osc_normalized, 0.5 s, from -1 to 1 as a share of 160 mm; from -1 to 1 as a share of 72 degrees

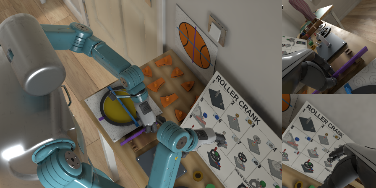R 476 -263 234, 0 0 -100, 100 0 0, 96, tips 15 -12 123, 21 106 124, 4 106 125. L 382 -29 25, 0 0 -100, -20 98 0, 5, tips 15 -36 124, 21 -56 126, 4 -56 125. Camera 130 -782 1576, 16 49 -86, 93 -37 -4

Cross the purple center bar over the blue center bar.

[0.000, 0.000, 0.000, 0.000, 0.000, 0.000, -1.00, 0.000, 0.000, 0.000, 0.000, 0.000, 0.000, 0.000, 0.000, 0.000, 0.000, 0.000, 0.000, 0.000, 0.000, 0.000, 1.00, 0.010, -0.063, -0.021, -0.005, 0.042, -0.018, -0.001, 0.017, -0.010]
